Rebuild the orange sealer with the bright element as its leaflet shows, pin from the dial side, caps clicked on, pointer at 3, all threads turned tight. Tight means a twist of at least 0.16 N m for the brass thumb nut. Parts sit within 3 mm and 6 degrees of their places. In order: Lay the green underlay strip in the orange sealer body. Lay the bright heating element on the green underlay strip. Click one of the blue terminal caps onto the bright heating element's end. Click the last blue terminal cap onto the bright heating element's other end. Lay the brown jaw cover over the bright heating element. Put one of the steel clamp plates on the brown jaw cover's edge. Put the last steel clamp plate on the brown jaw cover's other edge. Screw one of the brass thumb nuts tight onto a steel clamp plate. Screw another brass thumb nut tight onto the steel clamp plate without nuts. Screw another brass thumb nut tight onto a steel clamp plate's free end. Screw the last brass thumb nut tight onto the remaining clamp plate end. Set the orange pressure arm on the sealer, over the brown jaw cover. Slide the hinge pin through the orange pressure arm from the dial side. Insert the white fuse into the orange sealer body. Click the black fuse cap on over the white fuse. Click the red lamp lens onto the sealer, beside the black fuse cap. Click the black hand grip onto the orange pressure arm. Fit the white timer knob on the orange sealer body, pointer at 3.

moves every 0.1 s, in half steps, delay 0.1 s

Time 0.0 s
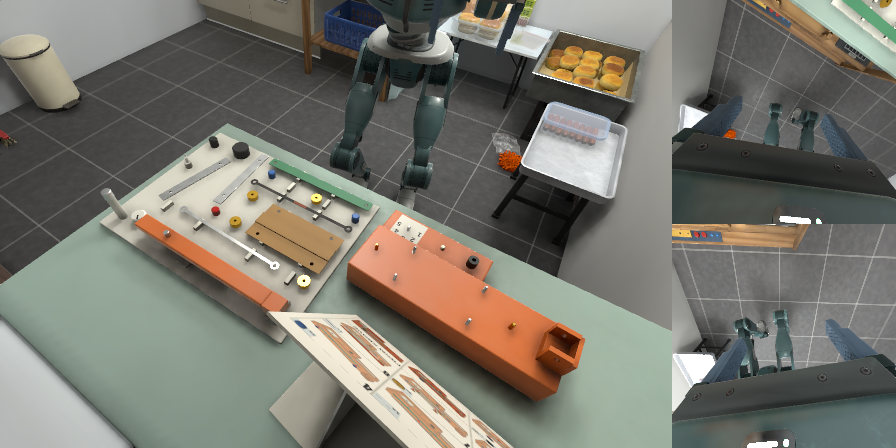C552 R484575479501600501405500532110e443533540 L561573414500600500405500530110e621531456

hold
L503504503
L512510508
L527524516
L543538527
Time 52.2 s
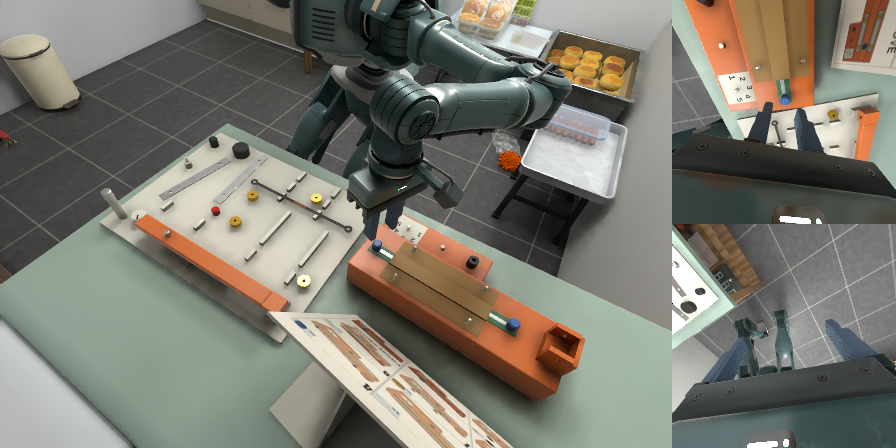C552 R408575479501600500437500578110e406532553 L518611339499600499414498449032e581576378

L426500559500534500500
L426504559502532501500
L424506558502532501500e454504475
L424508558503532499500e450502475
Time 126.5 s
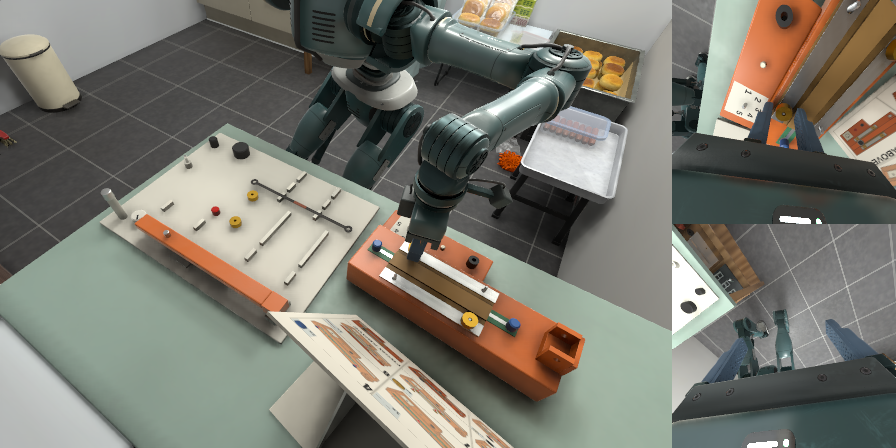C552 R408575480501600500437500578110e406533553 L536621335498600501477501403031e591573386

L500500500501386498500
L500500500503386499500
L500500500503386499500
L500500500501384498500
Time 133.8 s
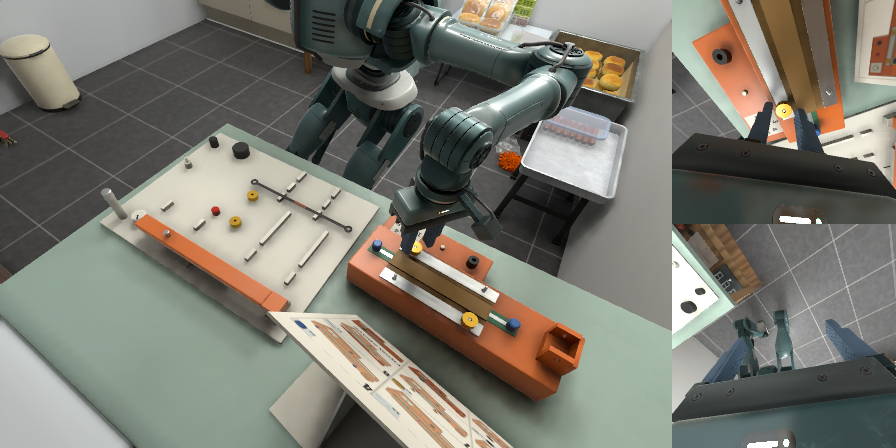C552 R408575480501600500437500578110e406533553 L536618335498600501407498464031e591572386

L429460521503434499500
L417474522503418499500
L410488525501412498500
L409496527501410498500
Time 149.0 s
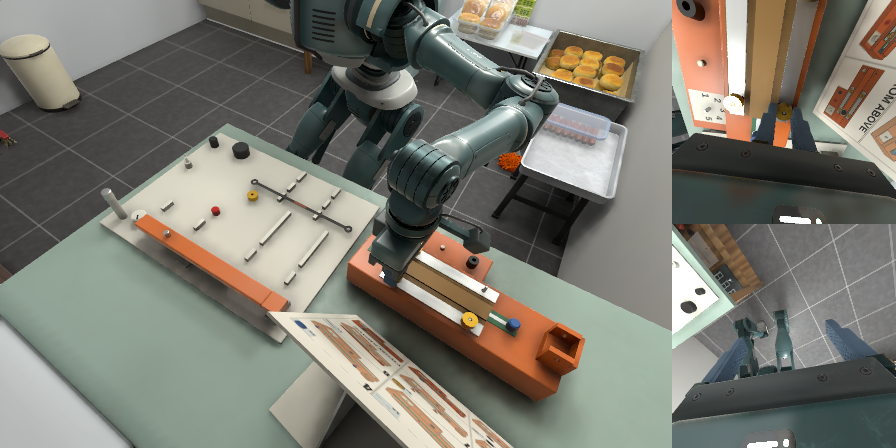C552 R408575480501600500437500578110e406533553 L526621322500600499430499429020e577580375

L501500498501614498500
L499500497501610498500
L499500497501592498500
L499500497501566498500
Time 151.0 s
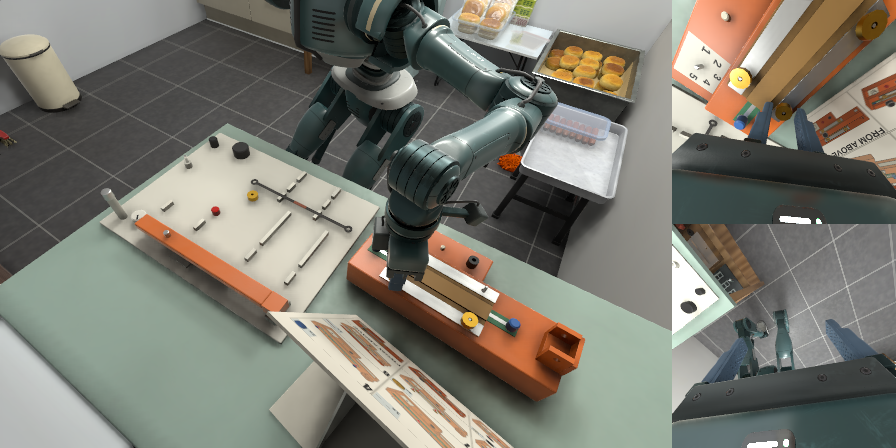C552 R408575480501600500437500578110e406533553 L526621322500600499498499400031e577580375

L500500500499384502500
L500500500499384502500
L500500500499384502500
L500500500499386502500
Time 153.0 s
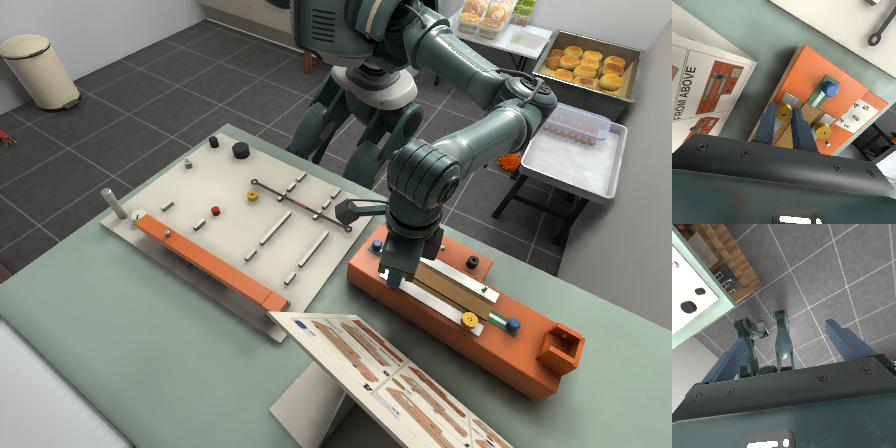C552 R408575480501600500437500578110e406533553 L526621322500600499544501590022e577580375

L500500500501616498500
L500500500501616498500
L500500500502614497500
L500500500502616497500
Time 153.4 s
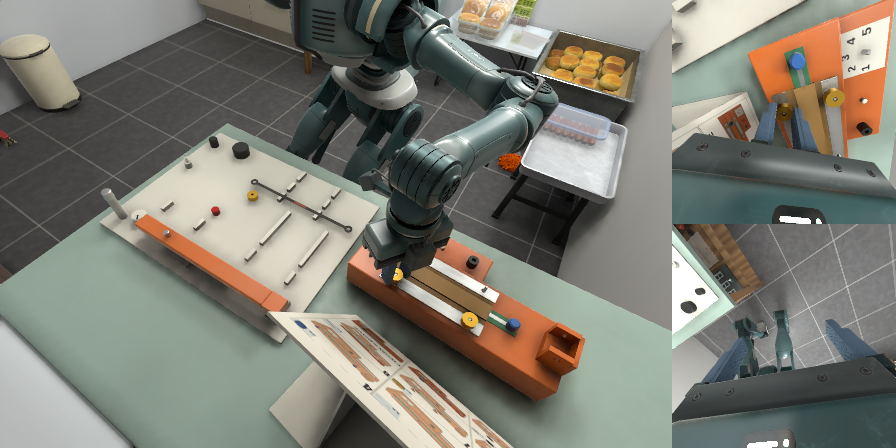C552 R408575480501600500437500578110e406533553 L526621322499600498596501527022e578580376

L498500499502614497500
L498500499501614498500
L498500499501614498500
L500500500501616498500
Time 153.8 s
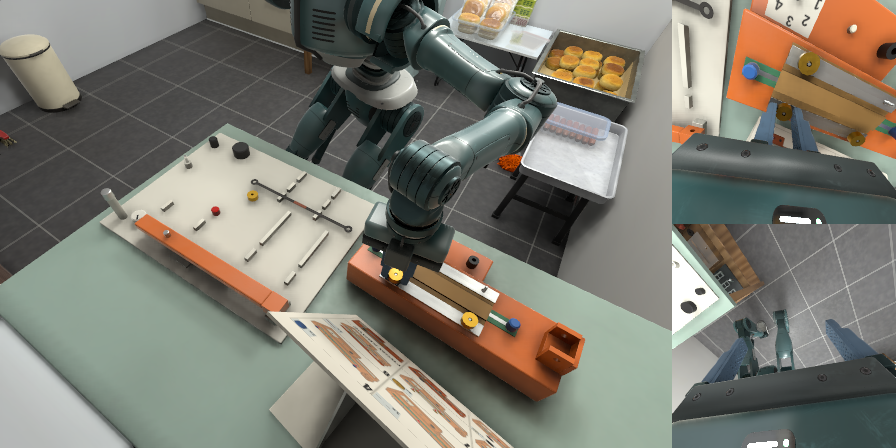C552 R408575480501600500437500578110e406533553 L526621322500600499585500447022e577581375

L500500500501616498500
L498500499501616498500
L498500499501616498500
L498500499501614498500
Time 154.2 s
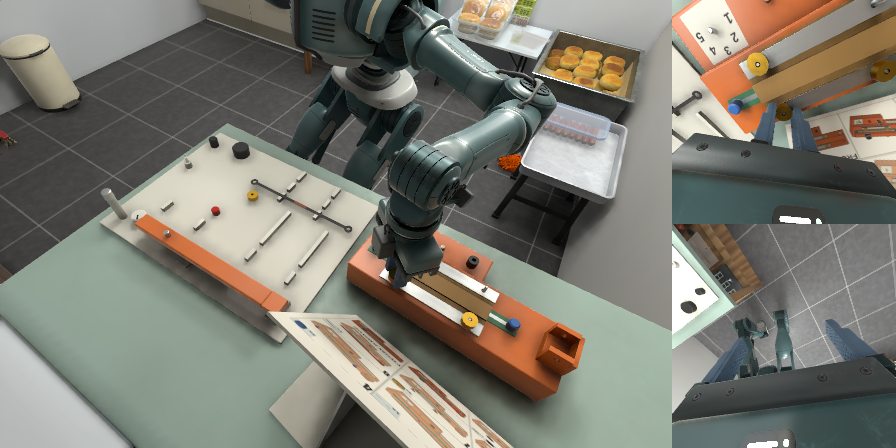C552 R408575480501600500437500578110e406533553 L526621322500600499518499402022e577581375

L498500499500616500500e503494499
L498500499500614500500
L500500500501616498500
L500500500501614498500
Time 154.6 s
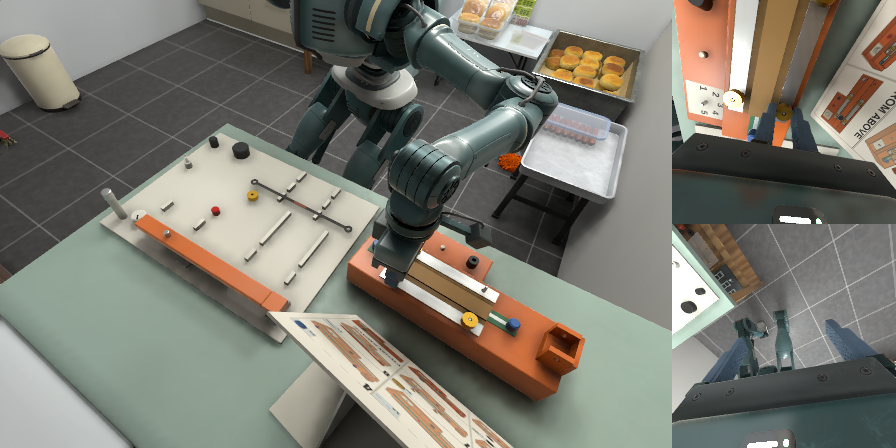C552 R408575480501600500437500578110e406532553 L526621322500600499438499422022e577580375

L500500500501614498500
L498500499502614497500
L498500499502612497500
L500500500502592497500
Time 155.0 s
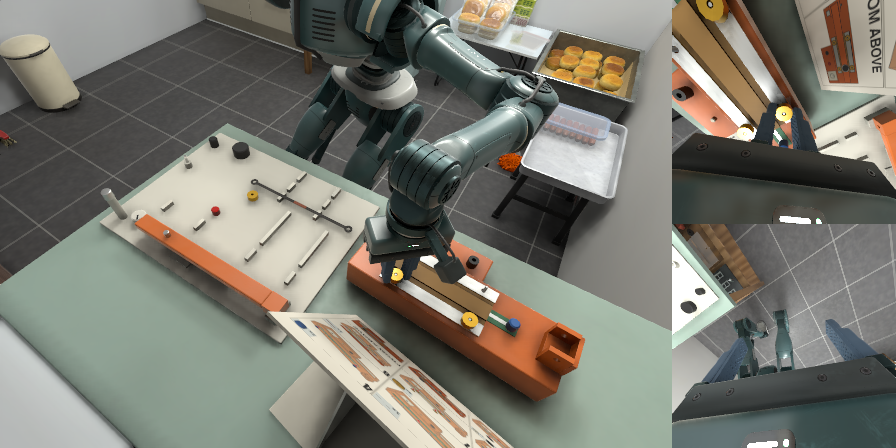C552 R408575480501600500437500578110e406533553 L526621322500600499400500493022e578580375

L500500500501560498510
L500500500500490500500
L500500500500424500500
L500500500500392500500
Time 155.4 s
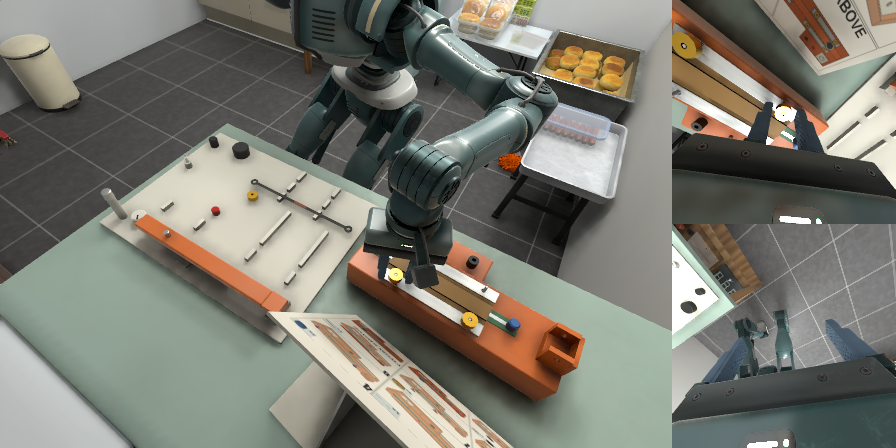C552 R408575480501600500437500578110e406532553 L526621322499600499401500512032e577580375

L500500500500386500500
L500500500497384501500
L500500500497384501500
L500500500499384502500
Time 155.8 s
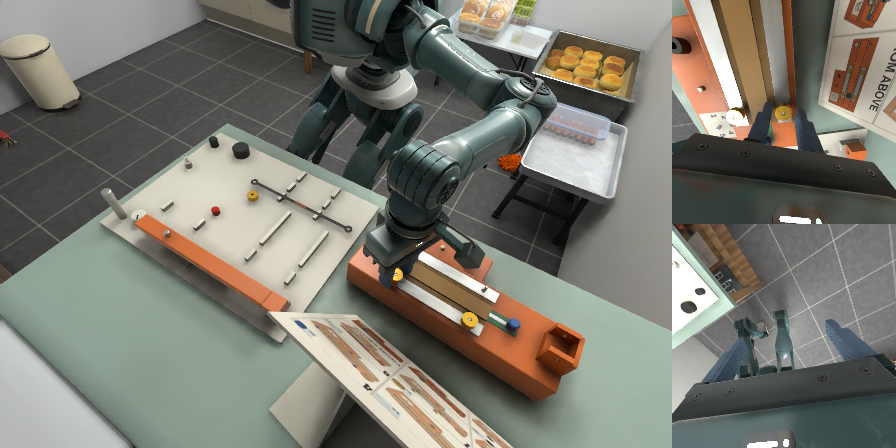C552 R408575480501600500437500578110e406532553 L526621322500600499424499434032e577581375

L500500500499386502500
L500500500499384502500
L500500500499384502500
L500500500499386502500e503494499
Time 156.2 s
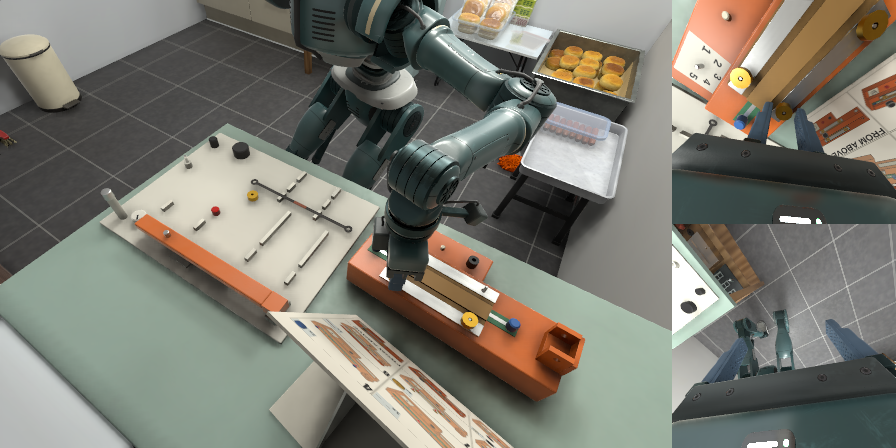C552 R408575480501600500437500578110e406532553 L526621322500600499498499400032e577581375

L500500500499386502500
L500498500499384502500
L500500500499384502500
L500500500499384502500
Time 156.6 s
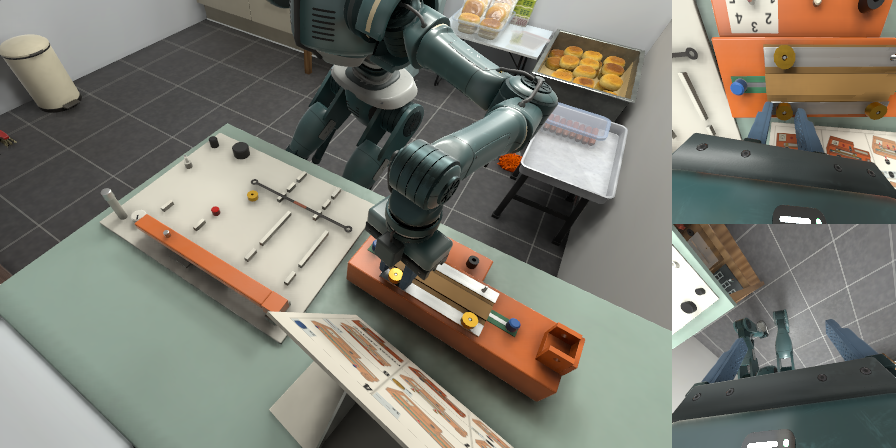C552 R408575480501600500437500578110e406532553 L526621322500600499573500432032e577580375

L500500500499386502500
L500500500500386500500
L500500500500386500500
L500500500499386502500
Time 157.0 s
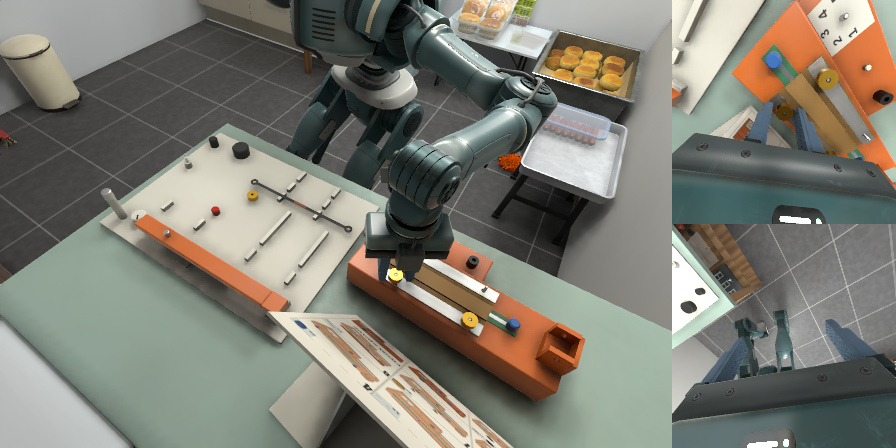C552 R408575480501600500437500578110e406532553 L526621322500600499600500509032e577580375

L500500500497386501500
L500500500499384502500
L500500500499384502500
L501500498499384502500
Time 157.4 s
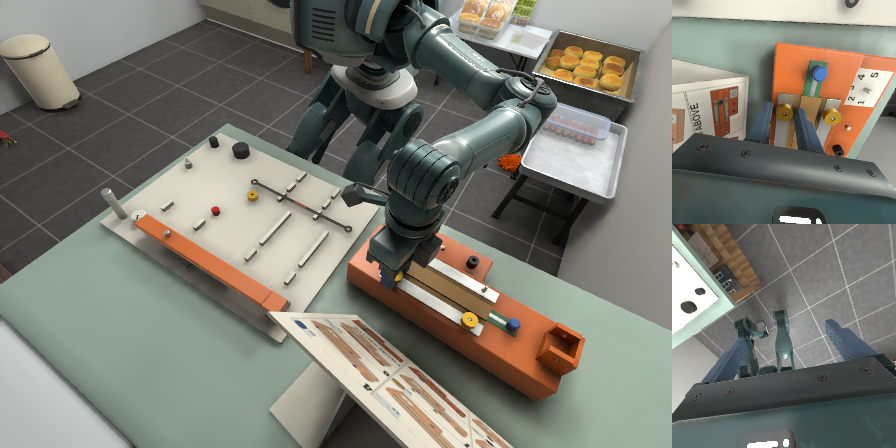C552 R408575480501600500437500578110e406532553 L526621322500600499560501580032e577580375

L500500500500390500468
L500500500500410500500
L500500500499434502500
L500500500499464502500
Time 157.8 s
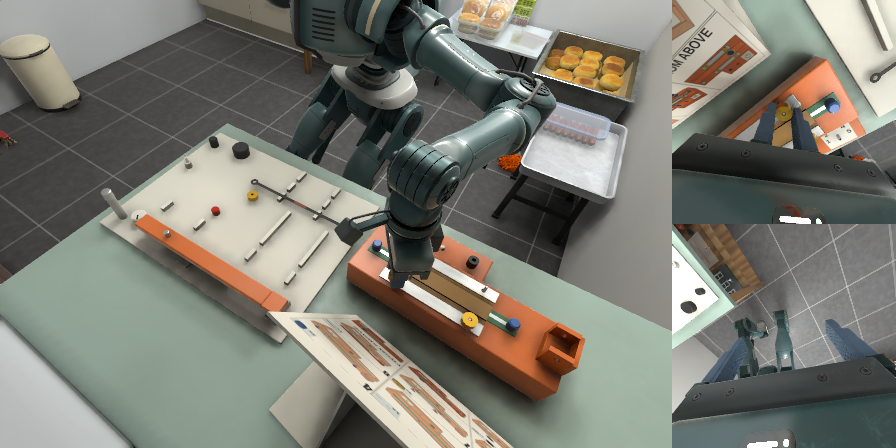C552 R408575480501600500437500578110e406532553 L526621322500600499492501600022e577581375

hold
hold
L500500500500542500500
L500500500501584498500
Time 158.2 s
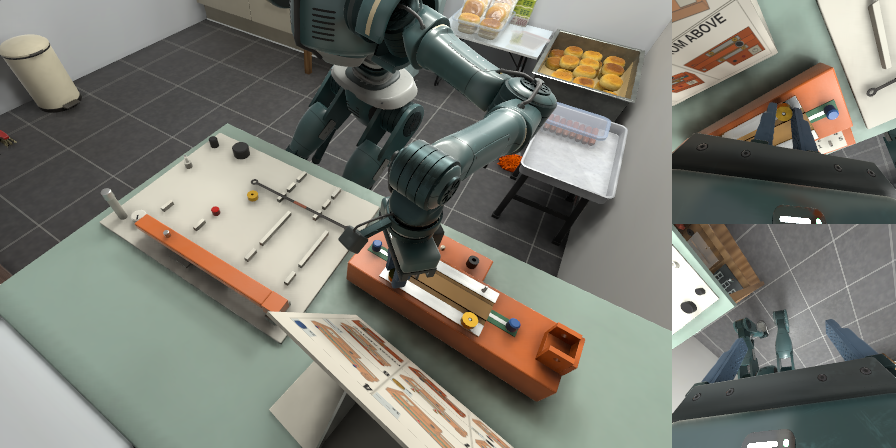C552 R408575480501600500437500578110e406532553 L526621322500600499485501599022e577581375

L500500500501602498500
L500500500501604498500
L500500500501604498500
L500500500501604498500
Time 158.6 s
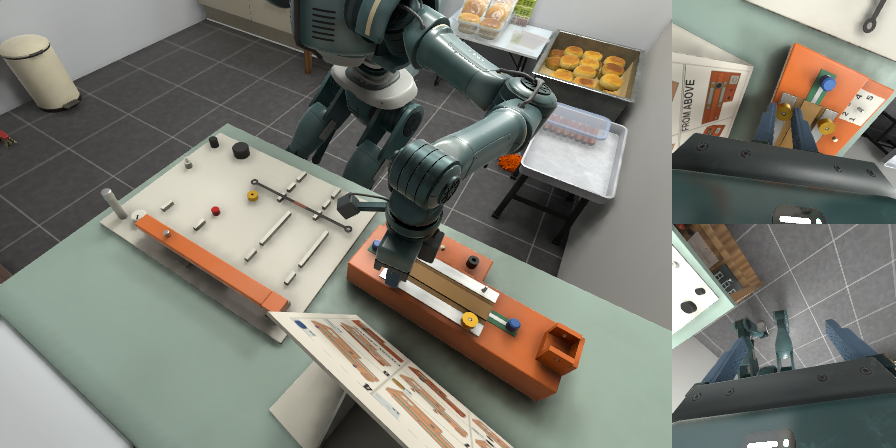C552 R408575480501600500437500578110e406532553 L526621322500600499555501584022e577581375

L500500500501604498500
L500500500501606498500
L500500500502602497500
L498500499502602497500
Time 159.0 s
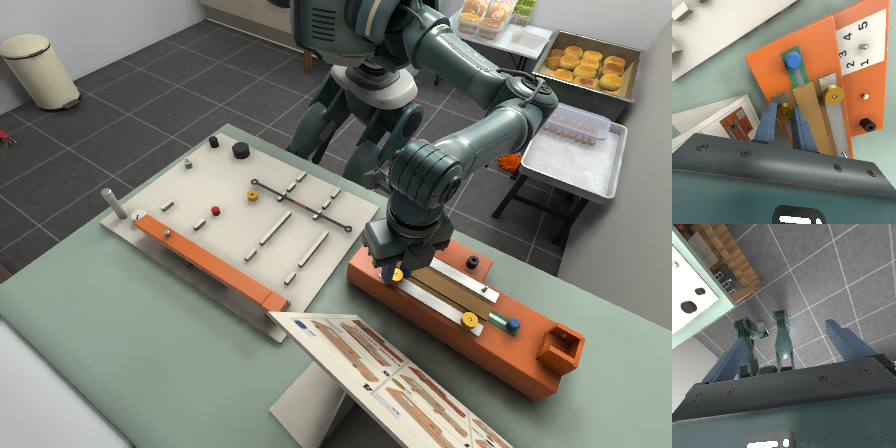C552 R408575480501600500437500578110e406532553 L526621322499600499597501523022e577580375

L498500499501602498500
L498500499498606499500
L498500499498604499500
L498500499501604498500
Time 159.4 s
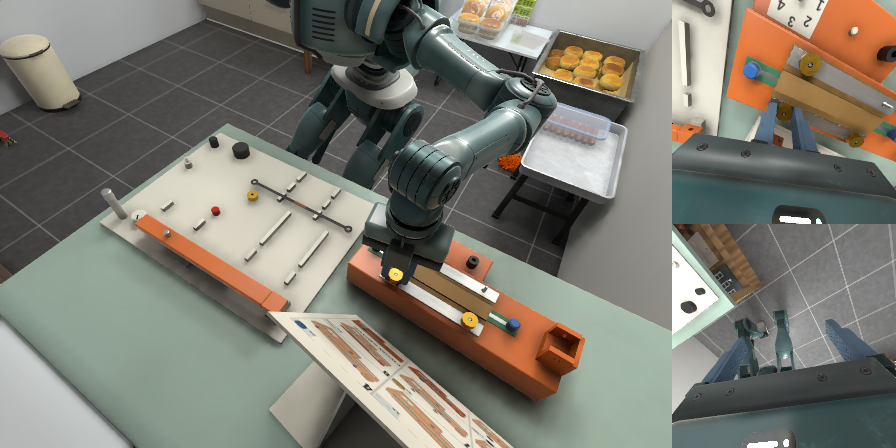C552 R408575480501600500437500578110e406532553 L526621322500600499586500450022e577581375

L498500499501602498500
L498500499501602498500
L498500499500604500500
L498500499500602500500
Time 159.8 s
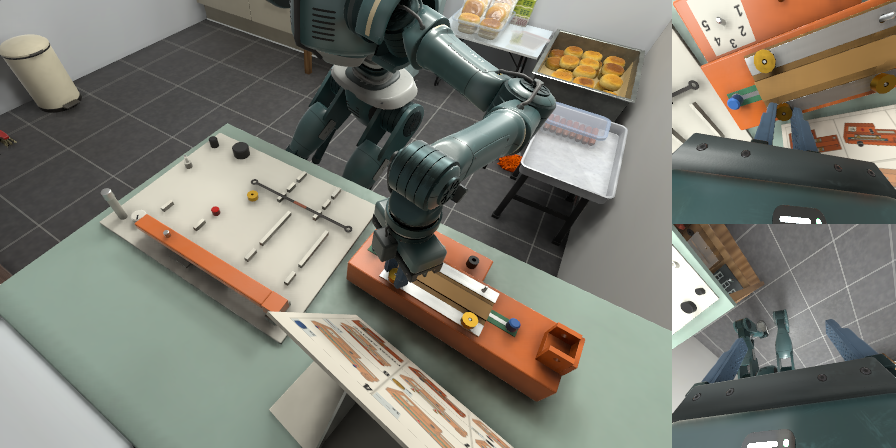C552 R408575480501600500437500578110e406532553 L526621322501600499530499405022e577581375

L498500499500588500500
L498500499500568500500
L498500499501558498500
L498500499501554498500
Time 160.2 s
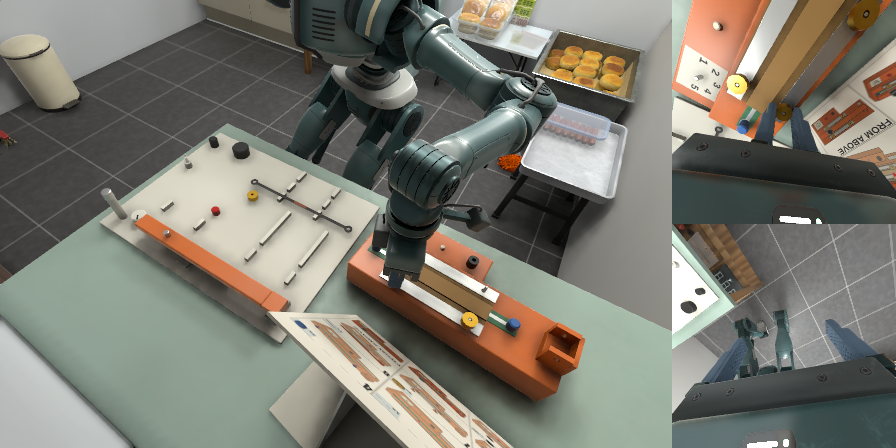C552 R408575480501600500437500578110e406532553 L526621322500600499471499404022e577581375

L498500499501554498500
L498500499502556501500
L498500499503558499500
L498500499501558498500
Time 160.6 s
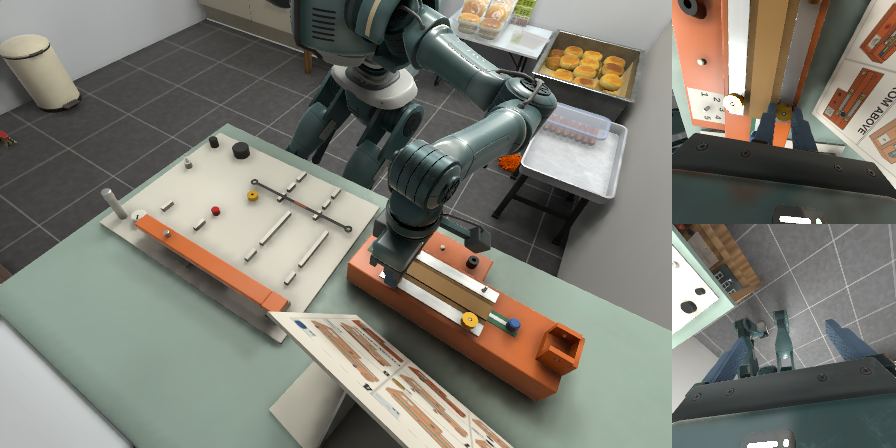C552 R408575480501600500437500578110e406532553 L526621322500600499436499423022e577581375

L498498499500556500500
L498498499500552500500
L498498499500540500500
L500500500500494500500
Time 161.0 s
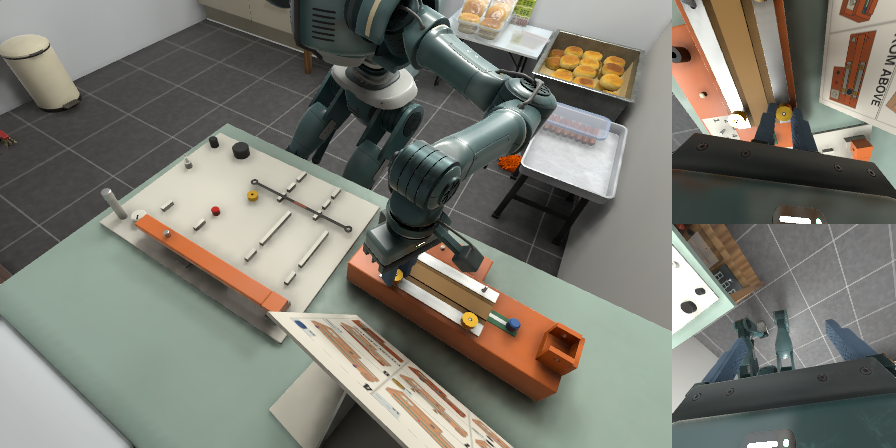C552 R408575480501600500437500578110e406532553 L526621322500600499412499452022e577581375

hold
hold
hold
hold
L500500500500512500500
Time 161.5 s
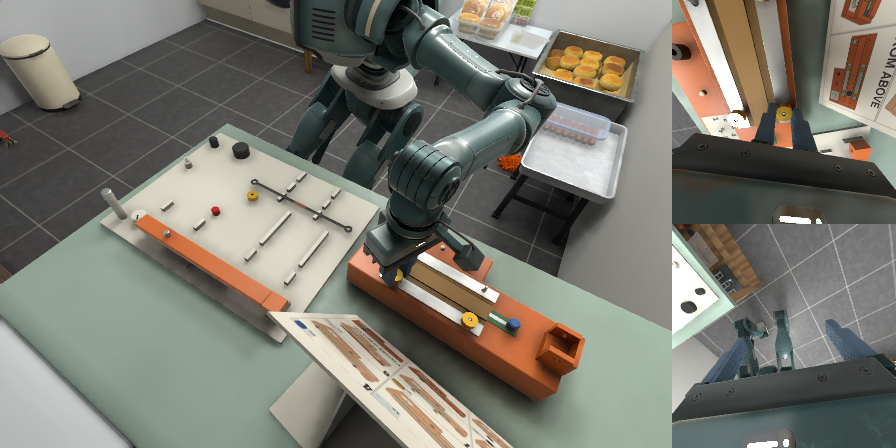C552 R408575480501600500437500578110e406532553 L526621322500600499415500447021e577581375

L500500500500522500500
L500500500500526500500
L500500500500524500500
hold
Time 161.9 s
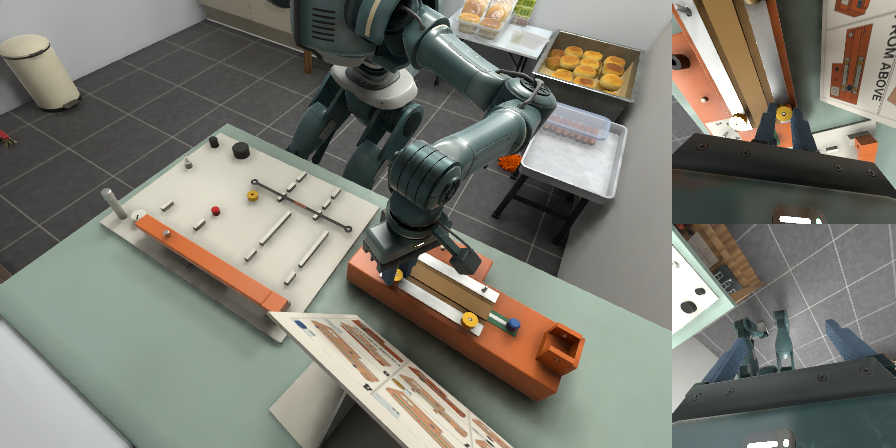C552 R408575480501600500437500578110e406532553 L526621322500600499410499456021e577581375

hold
hold
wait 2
L500500500500502500510
hold
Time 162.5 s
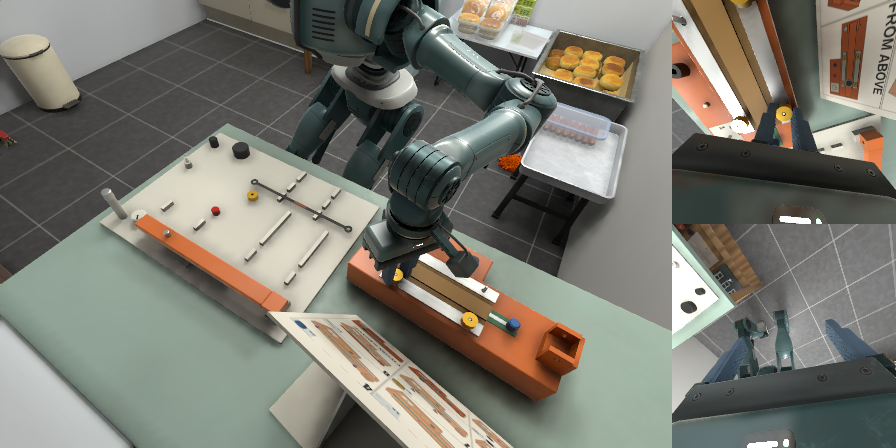C552 R408575480501600500437500578110e406532553 L526621321500600499408499461021e577581375

hold
L500500500500502500500
L499492502
L499480502500500500500
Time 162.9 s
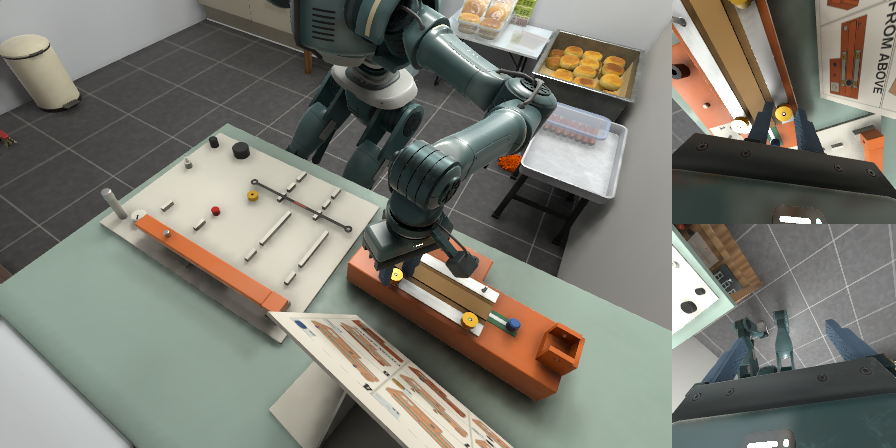C552 R408575480501600500437500578110e406532553 L526621322500600499407499462031e577581375

L485466512500484500500
L464456529500458500500
L441458550500434500503
L426470562500416500500
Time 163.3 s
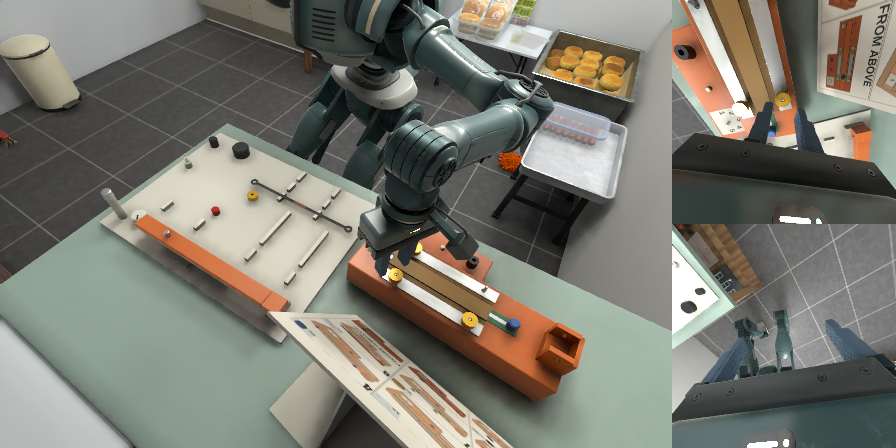C552 R408575479501600500437500578110e406532553 L522615324500600499413499450031e575581374

L419484566499408502500
L417494570499406502500e465506484
L419500569501406503500e467496485
L417504570502404501500e460494484
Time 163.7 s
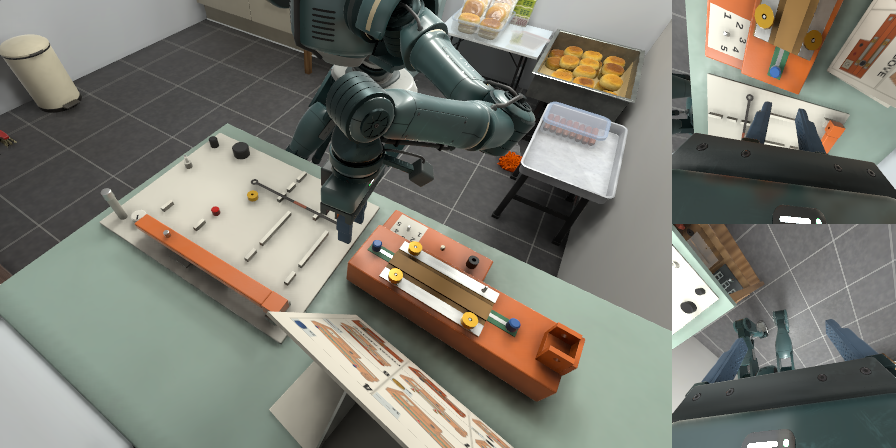C552 R408575479501600500437500578110e406532553 L506610338500600498460499408034e568584371

L417510570502404501500e452496483
L418514568501404503500e450496485
L418518568501402503500e443492485
L418520568499402502500e438494486
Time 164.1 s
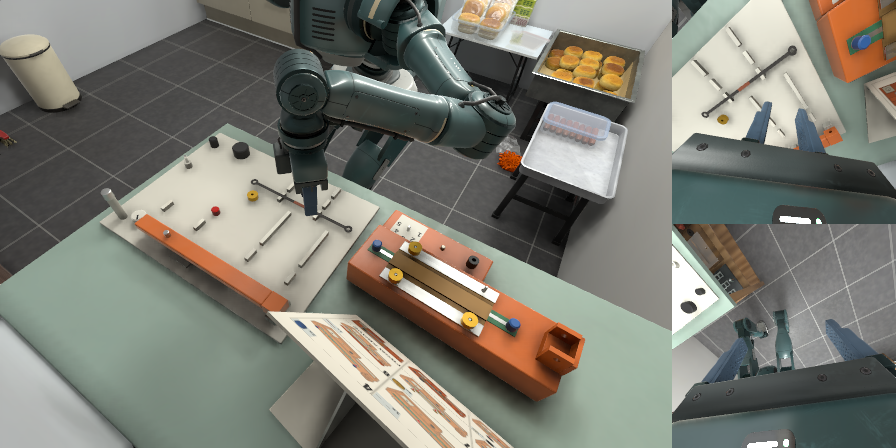C552 R408575479501600500437500578110e406532553 L489612353500600500528499404034e558583367

L417524570500404500500e434500488
L418532568501406503500e429506492
L421542566501410503500
L431548558500420500500
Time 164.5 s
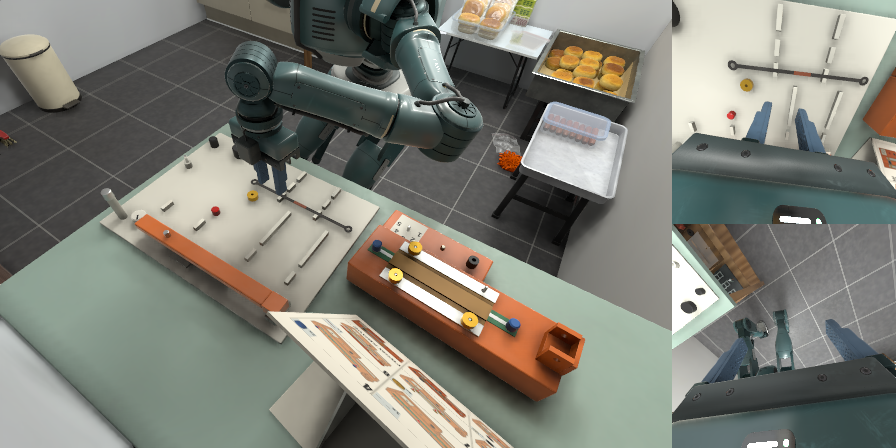C552 R408575480501600500437500578110e406532553 L472617368500600500583500444034e544583365

L451548542500440500500
L473538523500466500500
L490524508499486502500
L496510502
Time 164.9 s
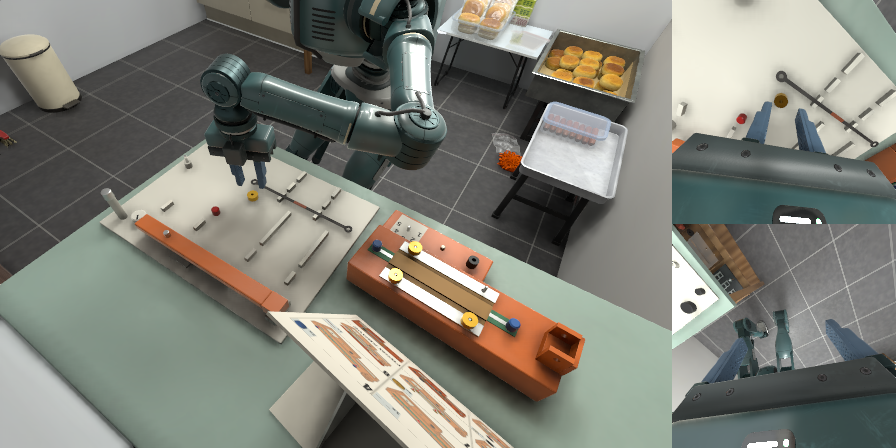C552 R408575480501600500437500578110e406532553 L461627378501600500599499485034e533587365

hold
hold
L499508497502500501500
L498516496503498502500
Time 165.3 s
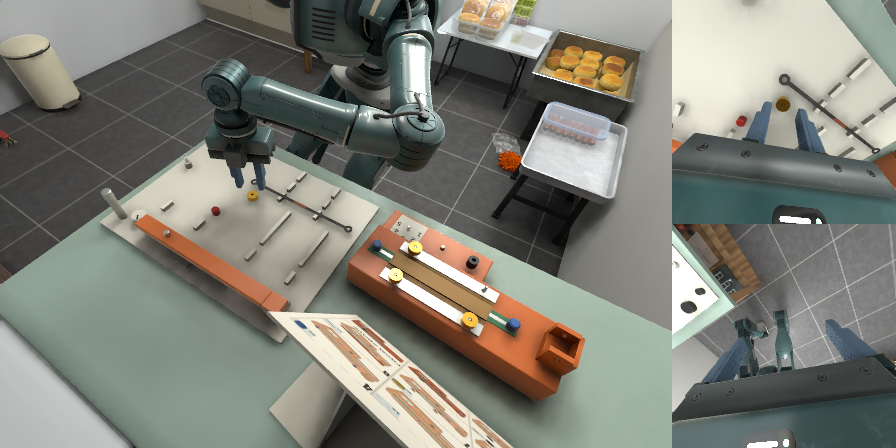C552 R408575480501600500437500578110e406532553 L460628378500600499599500486034e533588365

L498524496
L499528497
L500526500
L500520500
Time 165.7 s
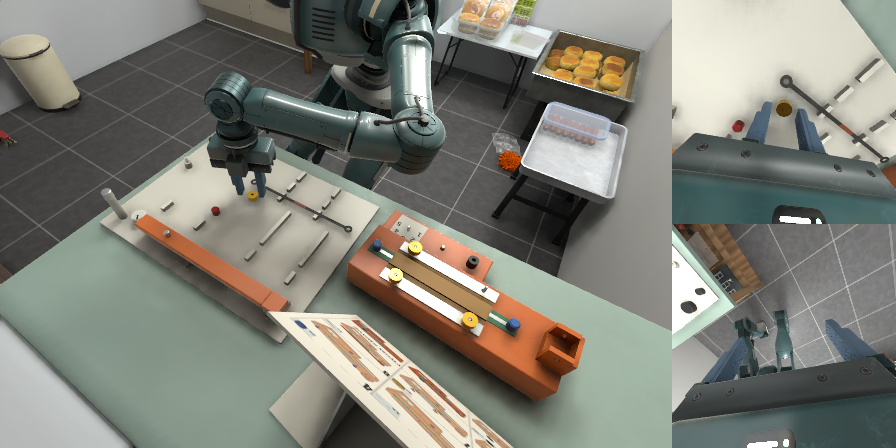C552 R408575480501600500437500578110e406532553 L460633377499600501599501487034e534590366

L500512500
L500508500
hold
hold
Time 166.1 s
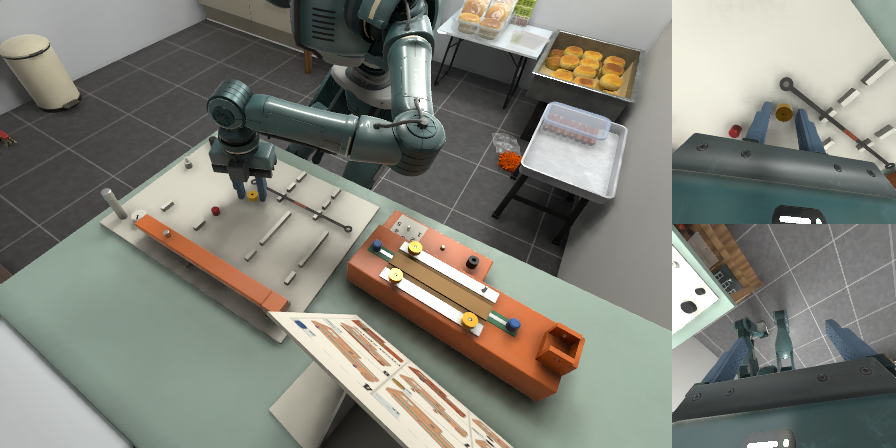C552 R408575480501600500437500578110e406532553 L460636377499600501599501487034e534591366

L500500500500500500466
hold
hold
hold
hold
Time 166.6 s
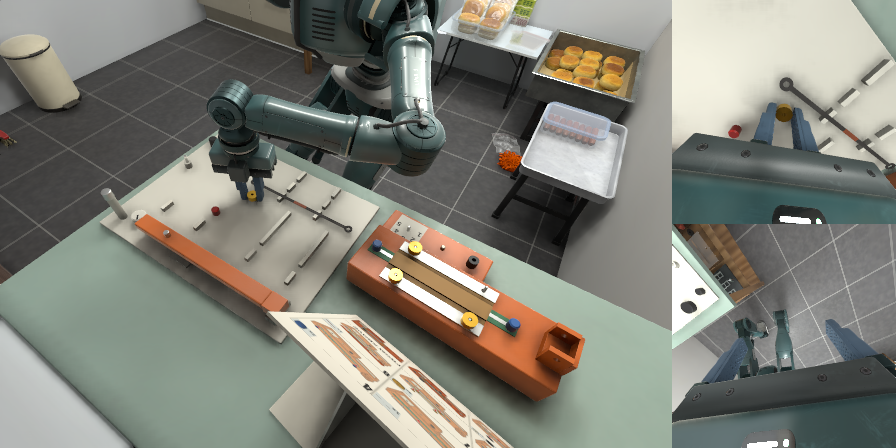C552 R408575480501600500437500578110e406532553 L460636377499600501599501487022e535591366

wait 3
L501488498
L505474496500496500500
L521456485500484500500
L543444473500472500500
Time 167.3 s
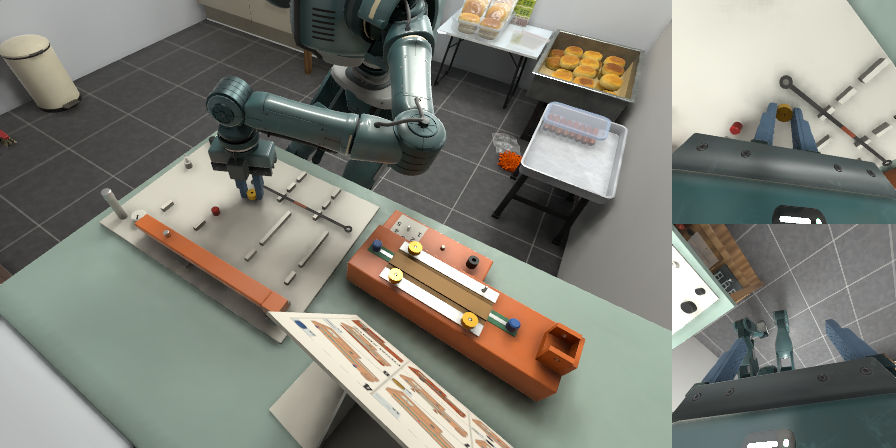C552 R408575479501600500437500578110e406532553 L460633377499600501599501488022e535590366

L564444463500460500500
L578452453501450498500
L586462448501446498500
L590468446498444499500
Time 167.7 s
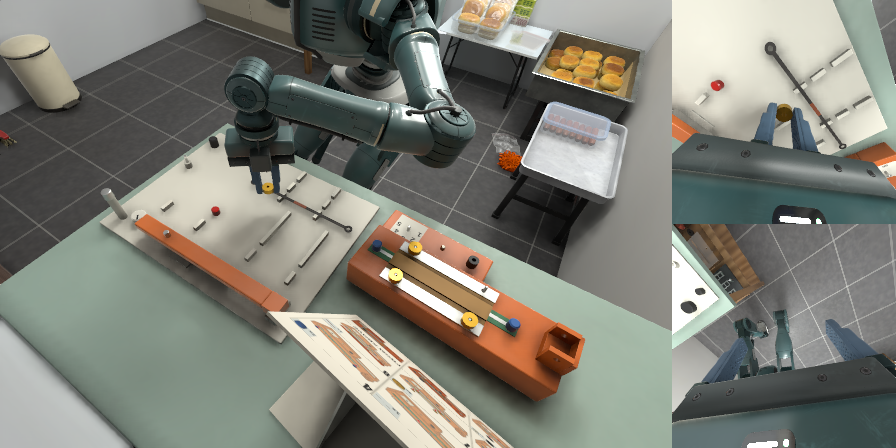C552 R408575480501600500437500578110e406532553 L473622369499600501599501516022e546585365

L590472449498442499500
L590476449501442498500
L590480446501442498500
L590484446498442499500
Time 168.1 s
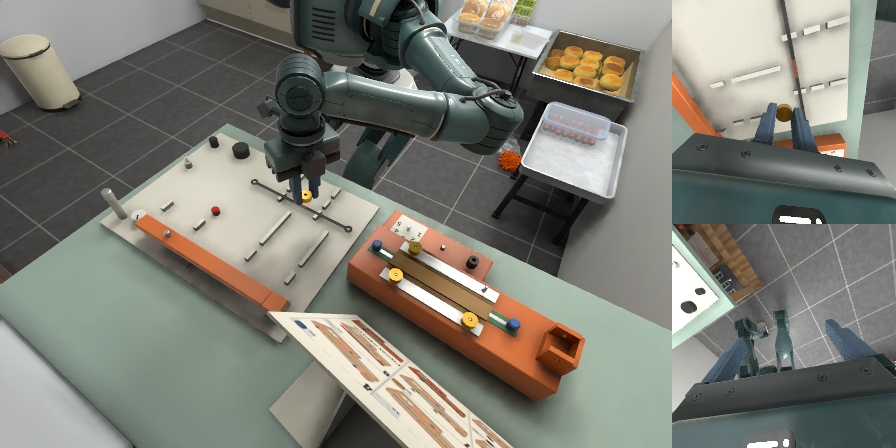C552 R408575480501600500437500578110e406532553 L492616358499600500583501555022e564581369

L590486446498440499500
L593486446500440500500
L593488446500442500500
L591490447500442500500
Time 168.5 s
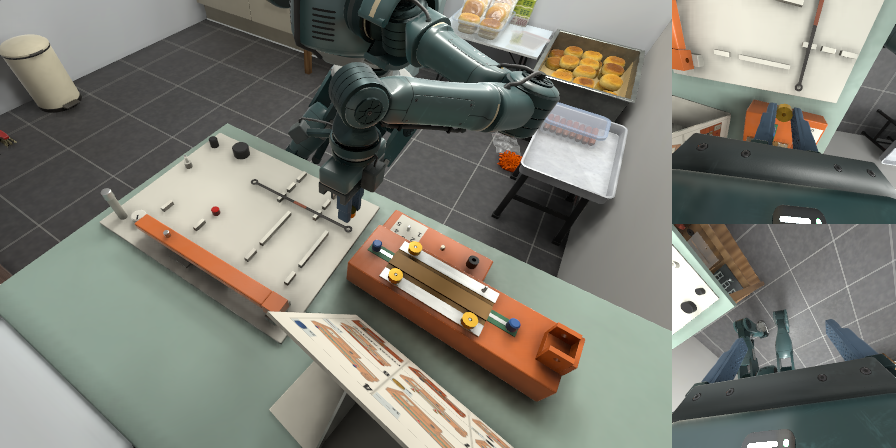C552 R408575480501600500437500578110e406532553 L511613347499600500552500586022e578577376

L590494446498442499500
L592494443498440499500
L590496446498442499500
L590498449500442500500
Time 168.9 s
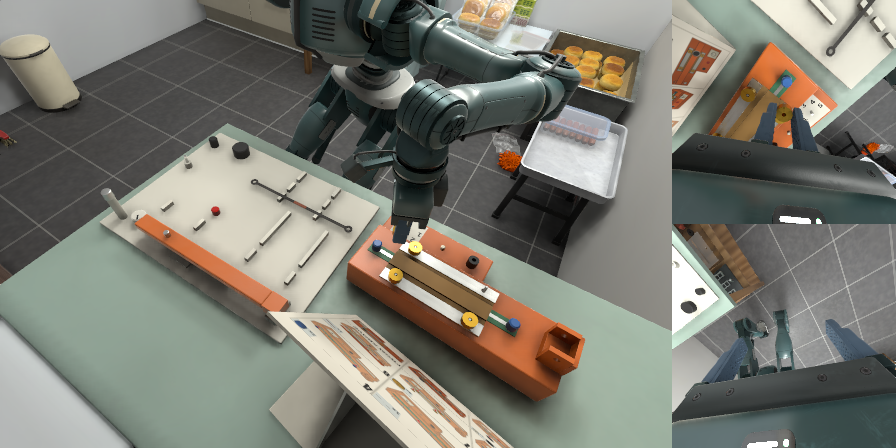C552 R408575480501600500437500578110e406532553 L530611335499600500511500599022e586574382

L591502447500442500500e517498514
L591508447498442499500e511502509
L585514450498444499500
L572516459500452500500
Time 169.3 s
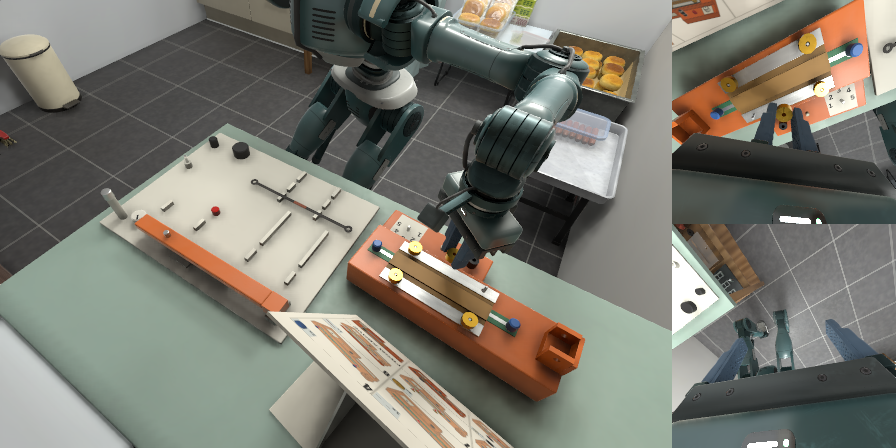C552 R408575480501600500437500578110e406532553 L549612323499600500468500595022e590573385

L549518472500470500500
L525520483498484499500
L509512494
L501504498
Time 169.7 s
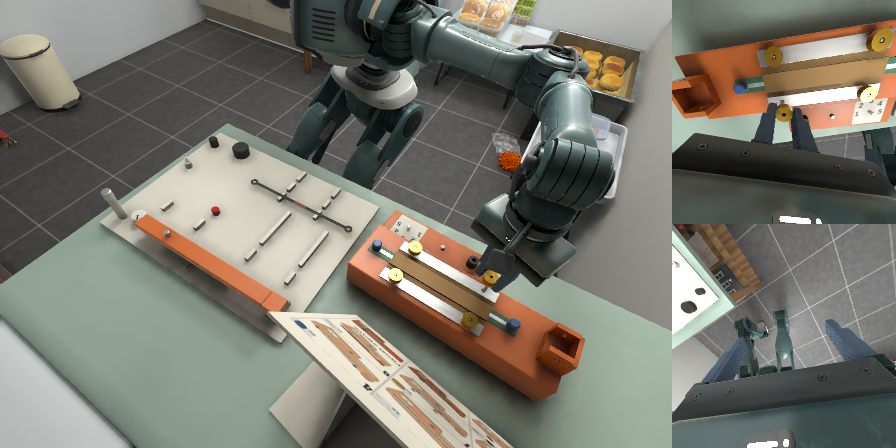C552 R408575479501600500437500578110e406532553 L560616316499600499445500584022e590573385

L500500500
hold
hold
L499504502502500501500
L499510502
